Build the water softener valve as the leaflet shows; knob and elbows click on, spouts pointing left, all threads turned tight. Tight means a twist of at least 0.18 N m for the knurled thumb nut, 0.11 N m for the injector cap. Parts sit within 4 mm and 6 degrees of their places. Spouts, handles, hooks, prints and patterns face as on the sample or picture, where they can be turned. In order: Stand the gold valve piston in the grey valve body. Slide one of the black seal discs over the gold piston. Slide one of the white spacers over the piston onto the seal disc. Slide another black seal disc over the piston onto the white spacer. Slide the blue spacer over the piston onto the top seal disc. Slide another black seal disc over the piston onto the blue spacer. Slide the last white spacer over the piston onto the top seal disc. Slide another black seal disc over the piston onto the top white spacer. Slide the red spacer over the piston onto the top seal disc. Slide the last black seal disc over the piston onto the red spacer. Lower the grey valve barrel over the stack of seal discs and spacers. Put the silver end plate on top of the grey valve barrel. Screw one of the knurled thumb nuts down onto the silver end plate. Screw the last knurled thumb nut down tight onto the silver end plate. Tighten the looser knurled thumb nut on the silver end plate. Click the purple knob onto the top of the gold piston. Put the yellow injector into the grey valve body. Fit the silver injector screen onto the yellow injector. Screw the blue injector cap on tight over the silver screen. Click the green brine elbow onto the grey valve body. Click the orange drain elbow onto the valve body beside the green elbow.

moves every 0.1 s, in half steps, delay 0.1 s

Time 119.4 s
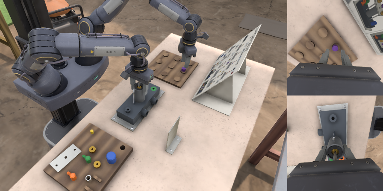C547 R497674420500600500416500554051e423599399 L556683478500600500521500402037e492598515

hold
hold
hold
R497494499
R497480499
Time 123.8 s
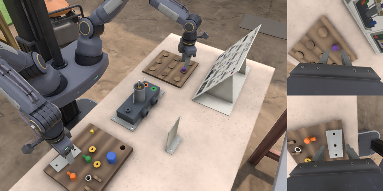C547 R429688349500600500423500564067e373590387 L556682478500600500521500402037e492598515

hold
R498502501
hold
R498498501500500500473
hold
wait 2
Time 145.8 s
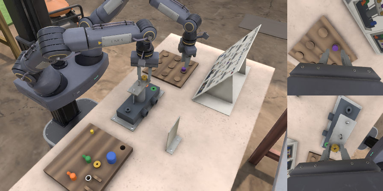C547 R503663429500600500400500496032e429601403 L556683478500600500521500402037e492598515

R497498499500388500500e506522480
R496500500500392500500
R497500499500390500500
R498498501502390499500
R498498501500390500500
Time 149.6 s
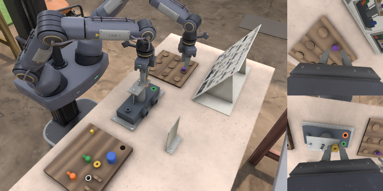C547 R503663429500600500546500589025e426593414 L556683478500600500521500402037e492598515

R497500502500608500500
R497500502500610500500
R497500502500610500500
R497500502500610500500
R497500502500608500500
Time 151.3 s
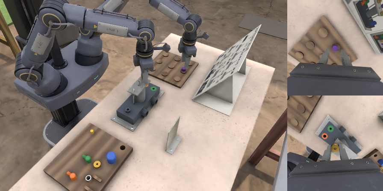C547 R503663429500600500522500403025e426588430 L556683478500600500521500402037e492598515

hold
hold
R499500498500492500500
R499500498500454500500
R497498499500414500500
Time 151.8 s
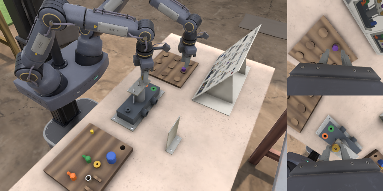C547 R503663429500600500525500403032e426588429 L556683478500600500521500402037e492598515

R496498498500396500500
R497498499500392500500
R497498499500390500500
R497498499500388500500
R497498499500390500500
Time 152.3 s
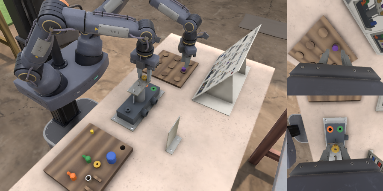C547 R503663429500600500596500471032e426590422 L556683478500600500521500402037e492598515

R497498499500390500500e504512469
R497500499500392500500
R497500499500392500500
R497498499501390502500
R497498499501392502500
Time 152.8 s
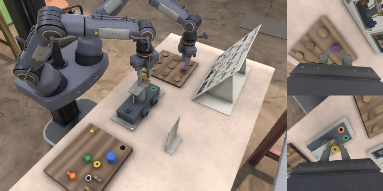C547 R503663429500600499581500559032e426592416 L556683478500600500521500402037e492598515

R497500499500390500500
R497500502500388500500
R497498499500390500500
R499498498500392500500
R497498499500394500500e507520474
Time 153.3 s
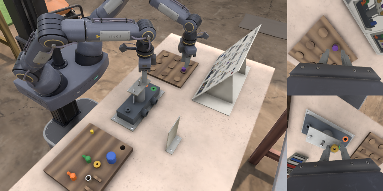C547 R503663429500600500491500600032e427595411 L556683478500600500521500402037e492598515

R497500499500390500500
R497500499500388500500
R498498501500388500500
R498498501500392500500
R497498499500390500500
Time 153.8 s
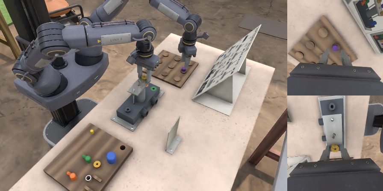C547 R503663429500600500406500535032e428600404 L556683478500600500521500402037e492598515

R497500499500390500500
R497500499500388500500
R497500499500390500500e509524480
R496498500500392500500
R497498499500390500500
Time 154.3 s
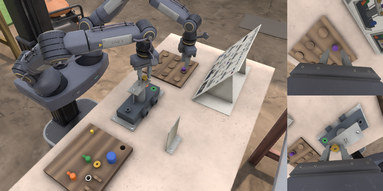C547 R503663429500600500415500447032e429603401 L556683478500600500521500402037e492598515

R497498499500388500500
R497500499500390500500
R498500501500400500500
R498498501500434500500
hold
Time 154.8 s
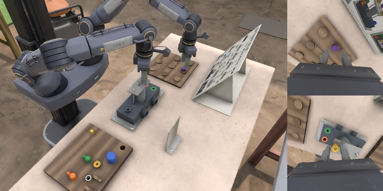C547 R503664429500600500499500400032e431608397 L556683478500600500521500402037e492598515

R497498499500496500500
R497500499500500500482
hold
hold
hold
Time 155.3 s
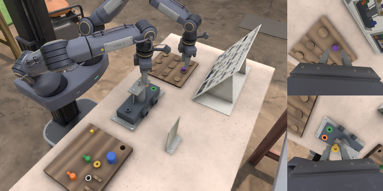C547 R503664429500600500510500400026e431608397 L556683478500600500521500402037e492598515

R497498502500508500500e504506495
R497498502500546500500
R497498502500586500500
R497498502500606500500
R497498502500610500500
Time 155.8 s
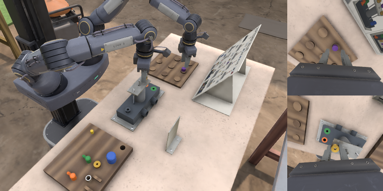C547 R503664429500600500477500403025e431607398 L556683478500600500521500402037e492598515

R497498502500610500500
R497498502499608498500e496488512
R497498502499608498500
R497498502500608500500
R497498502500612500500
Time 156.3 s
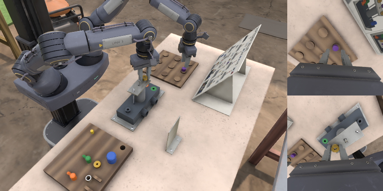C547 R503664429500600500405500468025e429602401 L556683478500600500521500402037e492598515

R497498502500612500500
R497498502500608500500
R497498502500608500500
R497498502500610500500e498490516
R497498502499610498500
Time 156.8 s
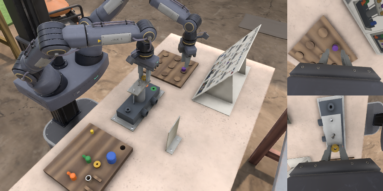C547 R503664429499600500424500565025e428598407 L556683478500600500521500402037e492598515

R497498502499610498500
R497498502500612500500
R497498502500610500500
R497498502499612498500
R497498502500608500500
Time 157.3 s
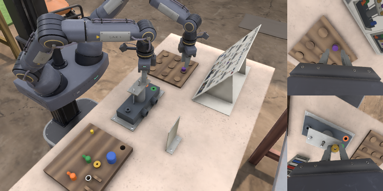C547 R503664429500600500517500599025e427594412 L556683478500600500521500402037e492598515

R497498502500608500500
R497498502500608500500e502494518
R497498502500610500500
R497498502500612500500
R497498502500608500500
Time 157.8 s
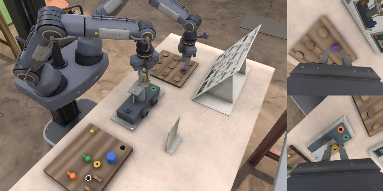C547 R503664429500600500593500537025e426591418 L556683478500600500521500402037e492598515

R497500502500610500500
R497500502500610500500
R497500502500610500500
R497500502500610500500
R497500502500610500500e504500521
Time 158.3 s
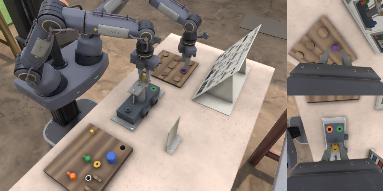C547 R503664429500600500580500440025e426589425 L556683478500600500521500402037e492598515

R497500502500602500500
R497500502500562500500
R497500502500522500500
R497500502500504500500
hold
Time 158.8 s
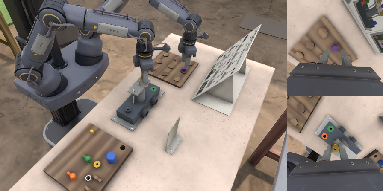C547 R503664429500600500523500403025e426588429 L556683478500600500521500402037e492598515

R497500502500500500510
R497500502500498500507
hold
hold
R497498499500492500500
R499498498500454500500
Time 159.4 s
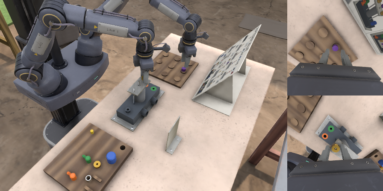C547 R503664429500600500523500403035e426588429 L556683478500600500521500402037e492598515

R499498498500414500500
R497498499500394500500
R496498498500392500500
R496500498500390500500
R497500499500390500500
